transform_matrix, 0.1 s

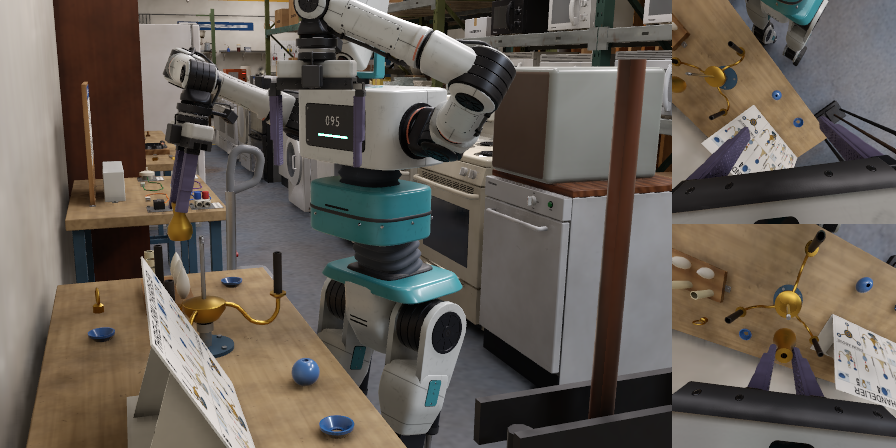R 479 -85 318, 22 -2 -98, 13 99 0, 29. L 376 240 436, 0 0 -100, -63 78 0, 128. Base. Camera 1129 1210 597, -62 -76 -22, -77 63 0
right matrix: -0.968 0.132 0.215 0.479 0.130 0.991 -0.025 -0.085 -0.216 0.004 -0.976 0.318; gripper: 0.029
left matrix: -0.777 -0.630 0.001 0.376 -0.630 0.777 0.004 0.240 -0.003 0.003 -1.000 0.436; gripper: 0.128
base: 0.000 0.000 0.000

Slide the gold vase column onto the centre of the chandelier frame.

right matrix: -0.970 0.132 0.206 0.448 0.130 0.991 -0.026 -0.080 -0.207 0.002 -0.978 0.338; gripper: 0.023
left matrix: -0.777 -0.630 0.002 0.376 -0.630 0.777 0.005 0.240 -0.004 0.002 -1.000 0.436
